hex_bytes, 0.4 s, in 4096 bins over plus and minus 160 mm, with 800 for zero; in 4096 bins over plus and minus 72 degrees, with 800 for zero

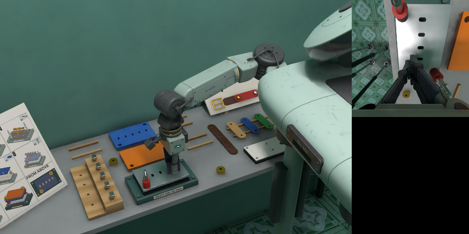R -51 928 1064, 0 100 0, -41 0 91, 0. Base. Camera 1774, -3 57 82, 100 5 0

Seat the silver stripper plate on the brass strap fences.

8007FE8B5800800800FFF800800800
